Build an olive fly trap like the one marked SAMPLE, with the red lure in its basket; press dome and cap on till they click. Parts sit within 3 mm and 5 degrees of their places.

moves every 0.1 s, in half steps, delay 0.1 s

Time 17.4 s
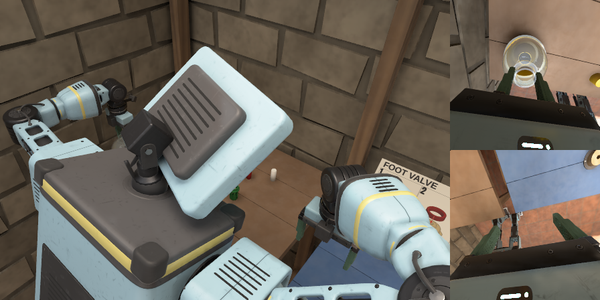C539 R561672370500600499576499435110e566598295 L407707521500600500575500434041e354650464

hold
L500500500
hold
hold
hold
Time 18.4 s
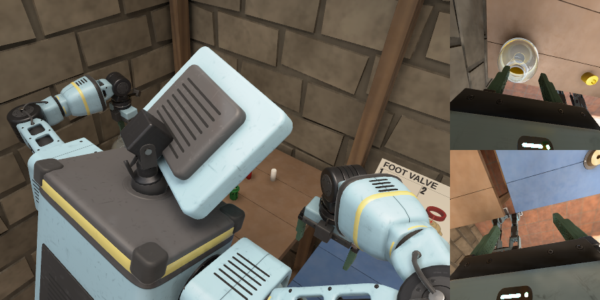C539 R561672369500600499576499435110e566598295 L417699520501600501575500434061e359651469

L603506491501500498500e555504543
L605516492501500498500e561500542
L604514494502500497500e560502539
L605518492502500497500
L603516491504500498500
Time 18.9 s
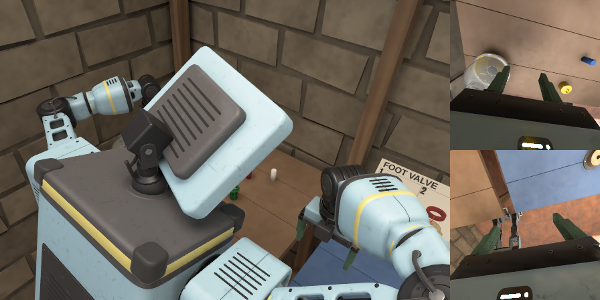C539 R561673369500600499576499435110e567599295 L445702518502600502575500434061e376652480

L603512491505502496500
L604518490503502495500
L603518491503500495500
L605516492
L605516492502500497500e587504514
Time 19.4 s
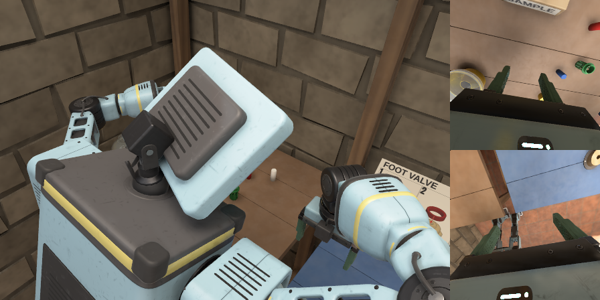C539 R561672370500600499576499435110e566598294 L471706515505600506575500433061e392655487

L603516491503500495500e588502510
L603516491505500496500
L602520490504500498487
L605514492
L605516492502500497500
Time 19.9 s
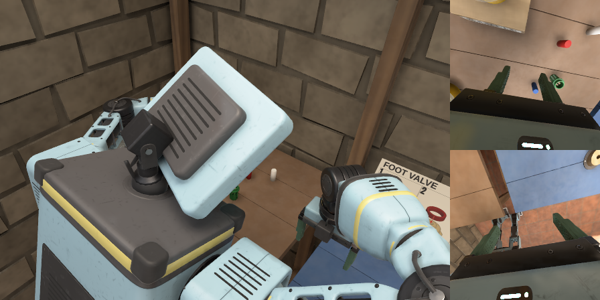C539 R561672369500600499576499435110e566598295 L499710513507599508575500433053e418657489

L603518491503502495500
L599524491
L591542492504500498500e593512467
L578558493
L551560496
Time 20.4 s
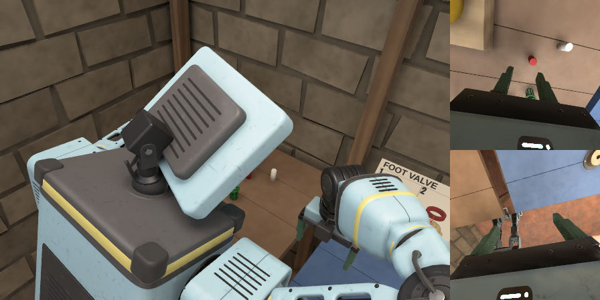C539 R561672369500600499576499435110e566598295 L528720510510599510574500433048e449661480

L523556499
L506534502
hold
hold
hold
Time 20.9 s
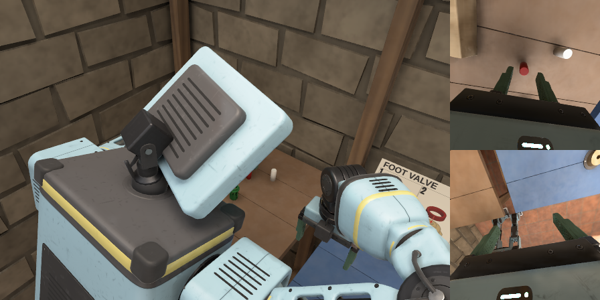C539 R561672369500600499576499435110e566598295 L531727510510599511574500433048e454665477

L499516502
L497528501500500500486
L497530501
L499522502
L500514500
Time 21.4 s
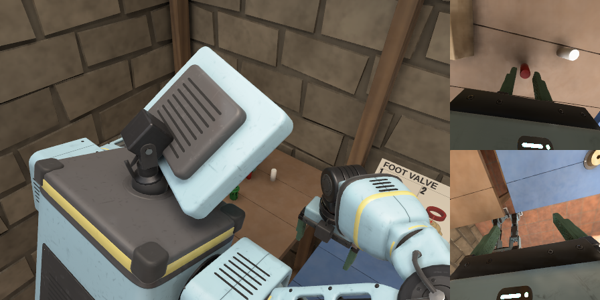C539 R561672370500600499576499435110e567598295 L531733510510599511574500433034e454668476

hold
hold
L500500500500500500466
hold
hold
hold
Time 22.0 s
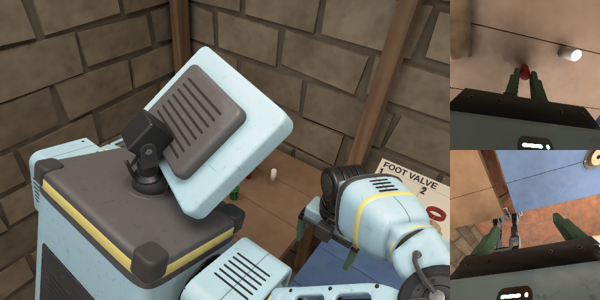C539 R561672369500600499576499435110e566598295 L531734510510599511574500433021e454668476

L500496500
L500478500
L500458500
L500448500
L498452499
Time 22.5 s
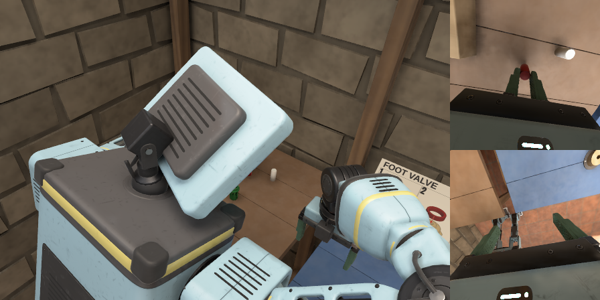C539 R561672370500600499576499435110e566598295 L531728510510599511574500433021e453666477

L498472499
L500490500
Le502492501
hold
hold
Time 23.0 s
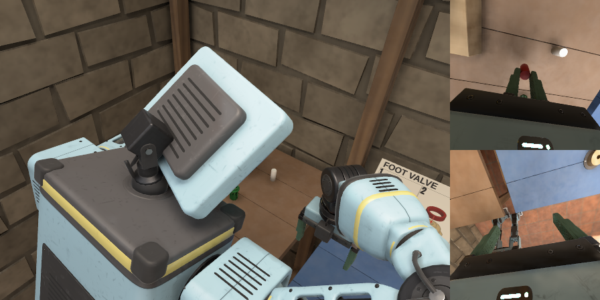C539 R561672370500600499576499435110e567598295 L531722510510599511574500433021e452662478

L491492482
L477482460
L464472436
L455466420
L453464414e444482522
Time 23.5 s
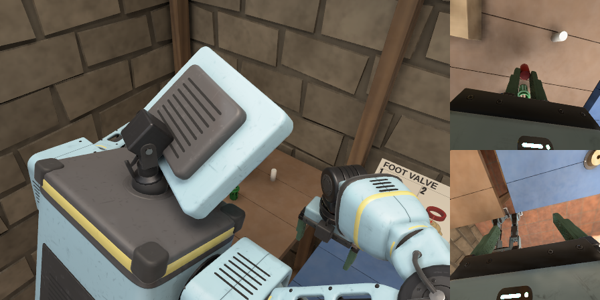C539 R561672370500600499576499435110e567598295 L524717497510599512574500433021e441661484

L453470417499500502500e454482517
L460486431
L471502451
L487502474
L497502491
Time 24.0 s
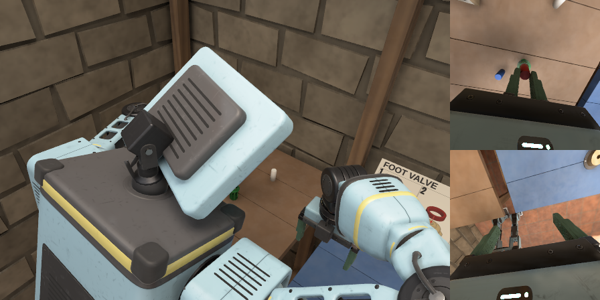C539 R561672369500600499576499435110e567598294 L514714482510599511574500433021e432659486

hold
hold
L500514500
L498530499
L498540499
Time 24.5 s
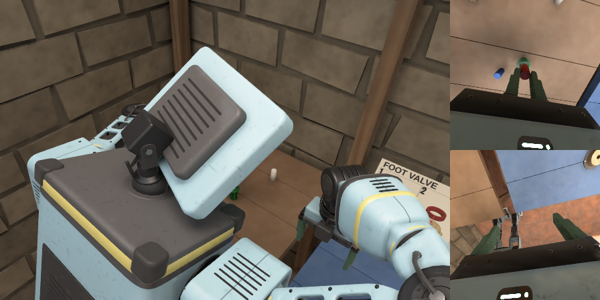C539 R561672369500600499576499435110e567598295 L514717481509599511574500433021e432661486

L499542502
L499544502
L500542500
L500532500
L500522500
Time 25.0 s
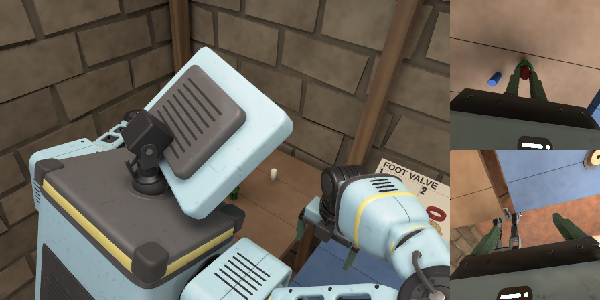C539 R561672369500600499576499435110e567598295 L514728481510599511574500433021e432667485

L500512500
L500504500500500500525e503494499
hold
hold
hold
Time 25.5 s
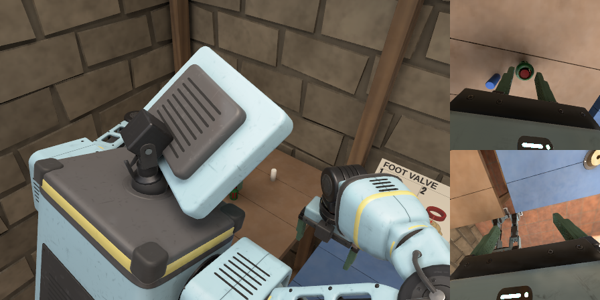C539 R561672369500600499576499435110e566598295 L514729481510599511574500433046e433666485

L500500500
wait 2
L500506500494500505500
L500512500488500511500
L501514498484500513500
L499512497486500513500
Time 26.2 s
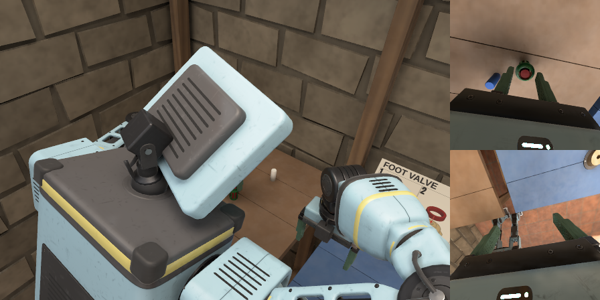C539 R561672369500600499576499435110e566598295 L514731481504600505574500433046e436667484

L498506499492500509500
hold
hold
hold
L500500500500500500460
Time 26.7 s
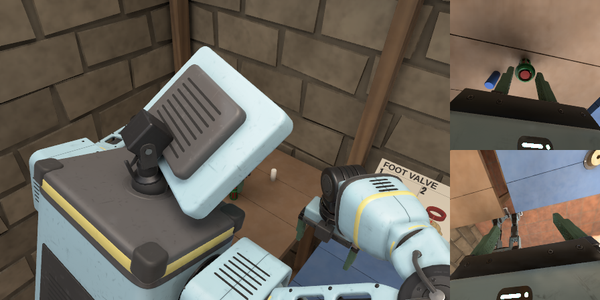C539 R561672369500600499576499435110e566598295 L514732481499600499574500433046e438668483

L500500500500500500460
L500500500500500500461
hold
L500488500
L500468500
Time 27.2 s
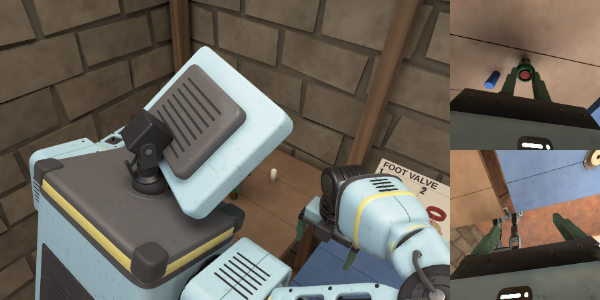C539 R561672369500600499576499435110e566598295 L514732481499600499574500433031e438668483

L502452501
L500448500
L500460500
L500482500
hold
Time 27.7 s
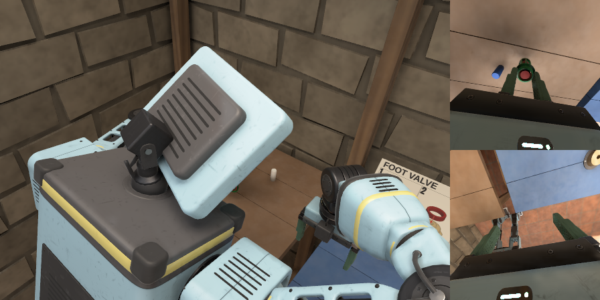C539 R561672369500600499576499435110e566598295 L514721481499600499574500433031e437663484

hold
L487478505
L469456510
L441448522e439470518
L415456531e416472520
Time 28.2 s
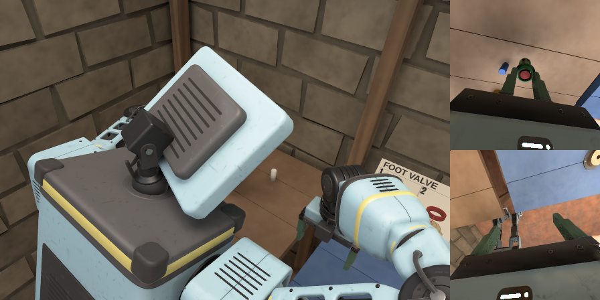C539 R561672369500600499576499435110e567598295 L507714484499600500574500433031e430659487

L402462537e402478515
L397466536e402482508
L399468537e402484501
L397470536e404486494
L400470535e406486488
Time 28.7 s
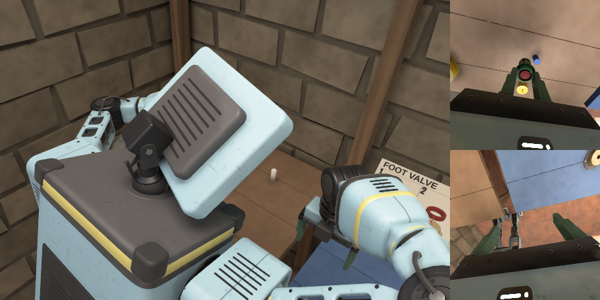C539 R561672369500600499576499435110e567598294 L483705493500600499574500433031e408655489

L399468537e408486482
L399468537e415486478
L397470536e414488472
L397470536e421490470
L399468537e428490467
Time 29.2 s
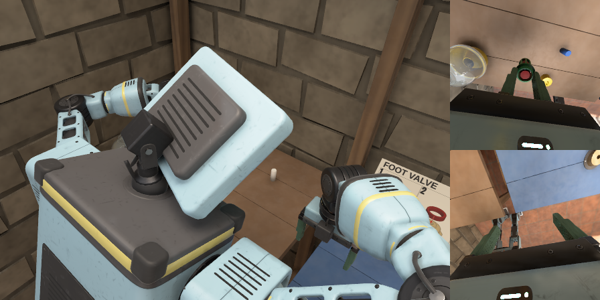C539 R561672369500600499576499435110e567598294 L452696504500600499574500433031e379651482

L400470535499500502500
L399470537
L399470537
L399468537
L397472536
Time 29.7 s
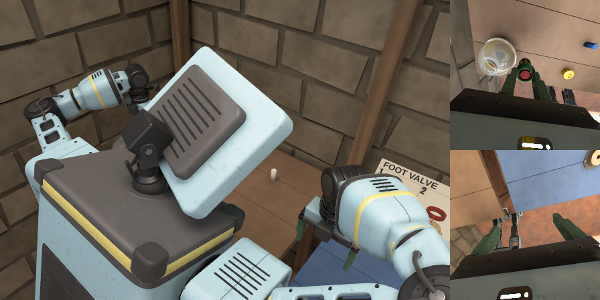C539 R561672369500600499576499435110e567598295 L428688513499600498574499433031e365649474

L401476534
L420490527
L444502522501500503500
L470506511
hold
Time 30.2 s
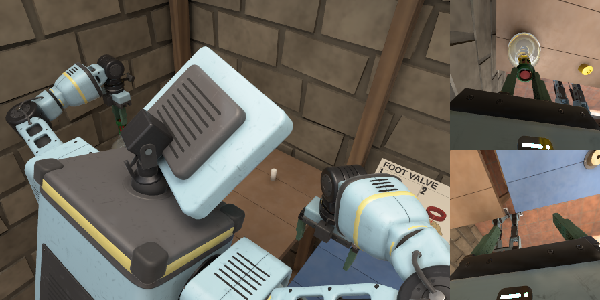C539 R561672369500600499576499435110e567598295 L406685521499600498574500433031e356649467

hold
L500500500
L500504500
L502516501
L503530502
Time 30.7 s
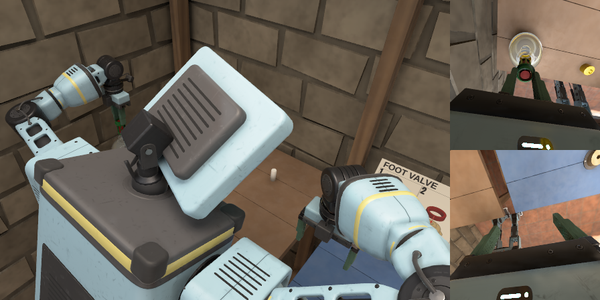C539 R561672369500600499576499435110e566598295 L406685521498600498574500433031e356649466

L502540501
L500544500
L500546500
L500544500
L500534500
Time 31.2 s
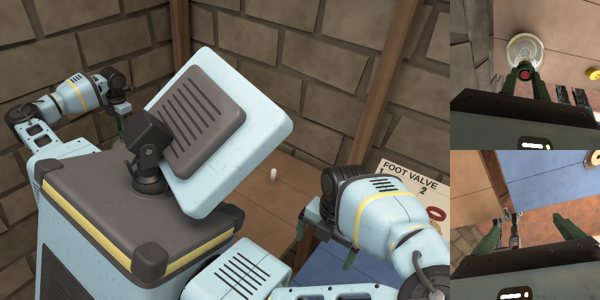C539 R561672369500600499576499435110e566598295 L406697521498600498574500433031e355650465

L500526500
hold
L500504500
hold
hold
L500500500500500500515
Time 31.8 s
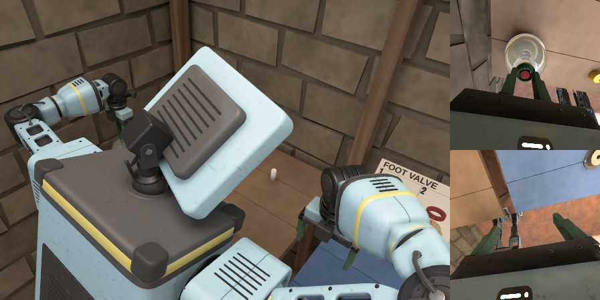C539 R561672369500600499576499435110e566598295 L406702521498600498574500433031e355650465

hold
hold
hold
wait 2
L506478495
L515460486
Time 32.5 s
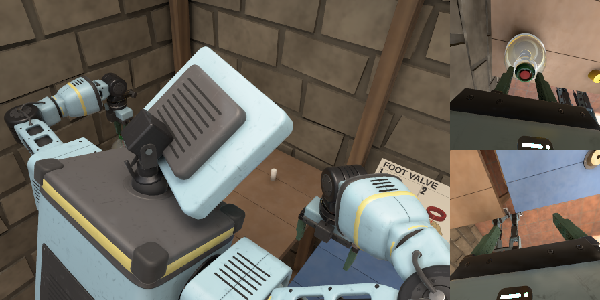C539 R561672369500600499576499435110e567598295 L406701521498600498574500433046e355650465

L536464462
L555482441
L567504432
L568522430
L569530429
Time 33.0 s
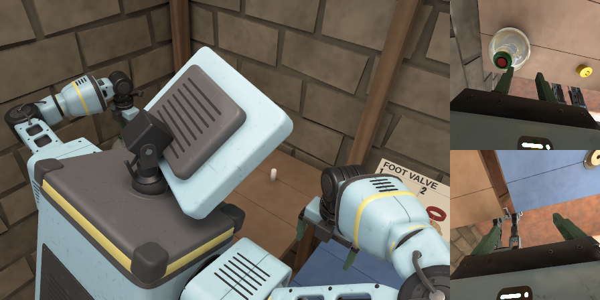C539 R561672369500600499576499435110e566598295 L419696507498600499574501433046e356650466

L568532430499500497511
L568532430
L568532430e534506528
L569532431e539504532
L569530431498502499512e547506535
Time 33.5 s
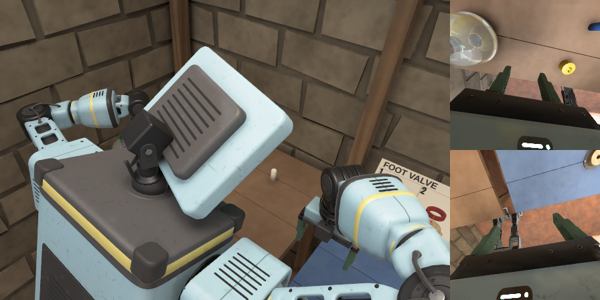C539 R561672369500600499576499435110e566598295 L438705488499600499574500433057e364652473

L569532429
L566532429
L566534429501500498500
L566540433501500498508
L558556441
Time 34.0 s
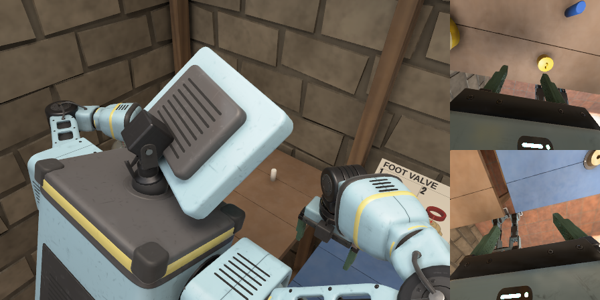C539 R561672369500600499576499435110e566598295 L456714469499600499574500432075e382657483

L549568451
L529566469e542528510
L512554486
L502530497
L501510498
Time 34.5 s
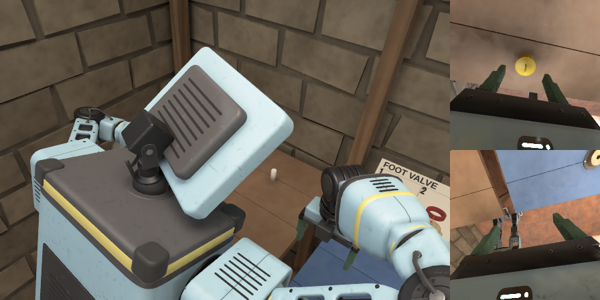C539 R561672370500600499576499435110e566598295 L464729460499600499574500432077e392664485

hold
hold
L499524502
L499550502500500500486
L500554500
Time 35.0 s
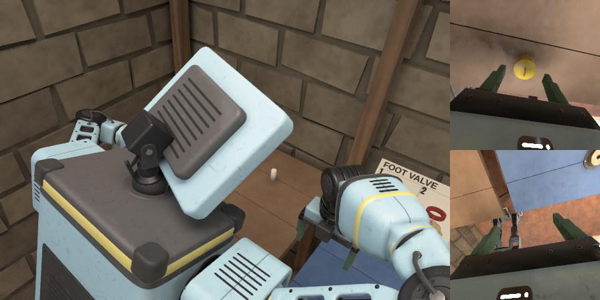C539 R561672369500600499576499435110e566598295 L464734459499600499574500432076e393665485

L500542500
L500524500
hold
hold
L500500500500500500460
L500500500500500500460
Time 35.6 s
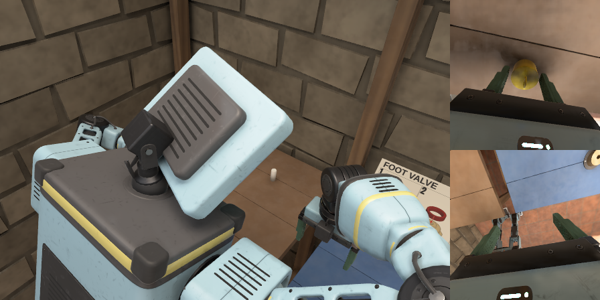C539 R561672369500600499576499435110e566598295 L464741459499600499574500432063e393669485

L500500500500500500460
L500500500500500500460
L500496500500500500490
L500478500500500500490
L500458500500500500490
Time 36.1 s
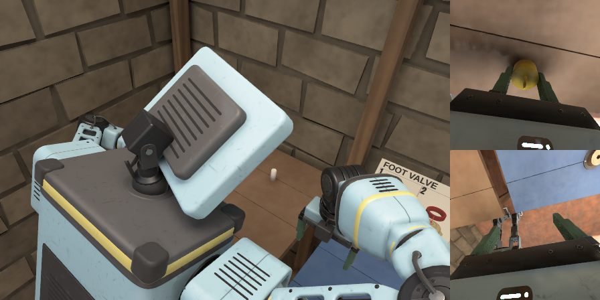C539 R561672369500600499576499435110e566598295 L464741459499600499574500432050e393669485

L500448500
L498452499
L500470500
Le499488502
hold
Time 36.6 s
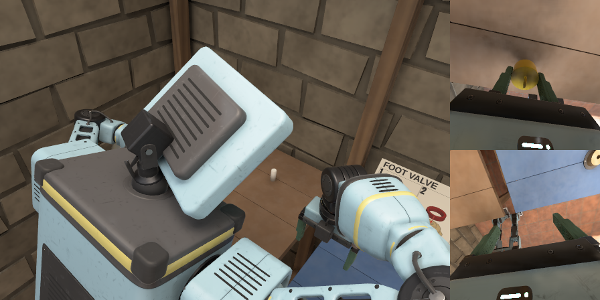C539 R561672369500600499576499435110e566598295 L464730459499600499574500432050e392665485

hold
L484488516
L466474535
L449460552
L438450564
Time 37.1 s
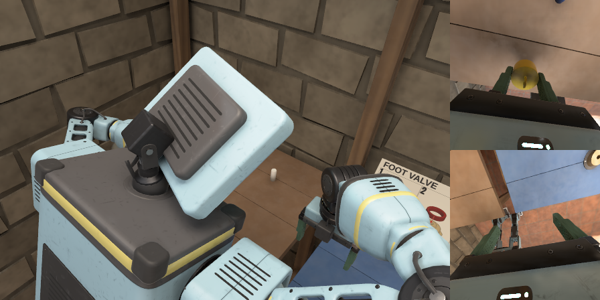C539 R561672369500600499576499435110e567598294 L458725466500600499574500432050e383661483

L432446570
L432446570
L433446568
L434446571
L432446570502500501500
